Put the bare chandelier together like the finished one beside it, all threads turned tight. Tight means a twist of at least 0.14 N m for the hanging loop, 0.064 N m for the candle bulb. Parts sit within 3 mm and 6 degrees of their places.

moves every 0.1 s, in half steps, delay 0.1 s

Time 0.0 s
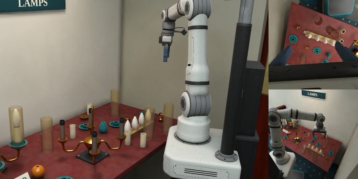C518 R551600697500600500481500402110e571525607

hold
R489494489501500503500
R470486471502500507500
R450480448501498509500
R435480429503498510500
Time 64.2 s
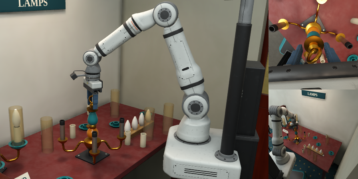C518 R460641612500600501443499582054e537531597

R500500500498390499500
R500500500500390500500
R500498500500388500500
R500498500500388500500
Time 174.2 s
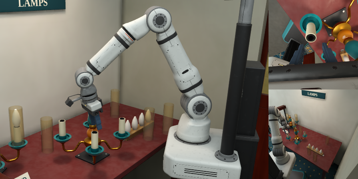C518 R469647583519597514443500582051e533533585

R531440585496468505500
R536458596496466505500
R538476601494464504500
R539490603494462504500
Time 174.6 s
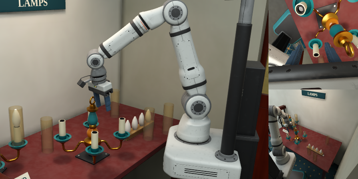C518 R475636599513598514427500568057e545528590

R541502604494462504500
R539512603494464504500
R540522602495464502500
R539530599495466502500
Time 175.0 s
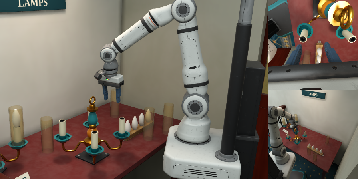C518 R483635621506599511411500546057e555526595

R537540598495466502500
R537546596495466502500
R535554591493466502500
R534562589493468502500
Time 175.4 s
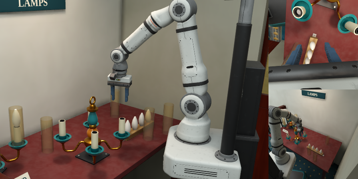C518 R492644644501600507402500519057e552527604

R532570583494470500500
R530578576496470500500
R526588564496472500500
R521594551496476500500
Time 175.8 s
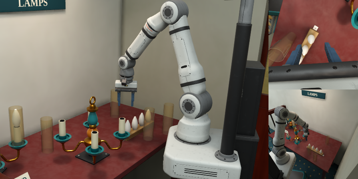C518 R499660662500600502400500496057e544533620

R512584530498482499500
R506564513498488499500
R503534503
hold
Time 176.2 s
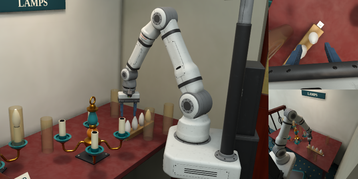C518 R501676667500600499401500484057e537540630

R500500500
hold
R500504500
R500518500
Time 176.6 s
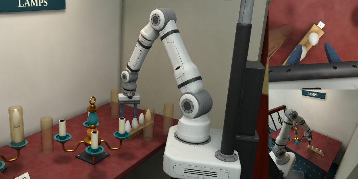C518 R501676667500600500401500484057e537540630

R498534499
R498546499
R498552499
R500552500
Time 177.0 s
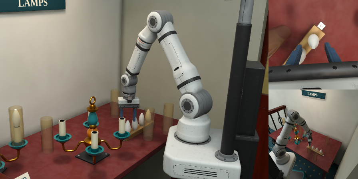C518 R501683667500600500401500484057e534544634

R500548500
R500538500
R500528500
R500514500
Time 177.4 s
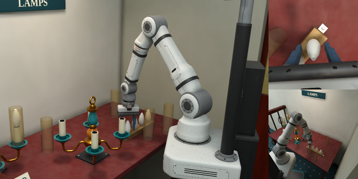C518 R501693667500600500401500484057e528550639

R500504500
hold
R500500500500500500472
hold
hold
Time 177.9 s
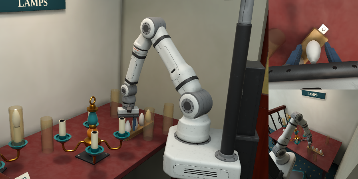C518 R501695667500600500401500484054e527551640

hold
hold
hold
hold
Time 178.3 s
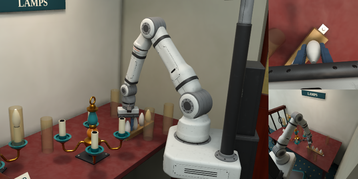C518 R501695667500600500401500484032e527551640

R500500500500500500496
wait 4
R500480500
R500458500
R495438496500494500500
R486428492500486500500
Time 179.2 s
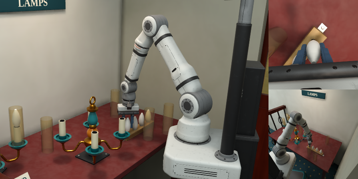C518 R501689667500600500401500484032e529548638

R468420488500478500500
R452414481500474500500
R441414475500470500500
R436418471500468500500
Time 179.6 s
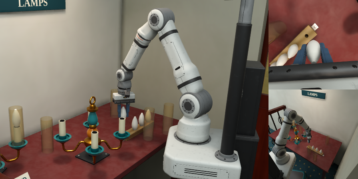C518 R493672664500600500405500467032e535540627

R434420470498468499500
R430422470498468499500
R426428469500466500500
R424432468500464500500
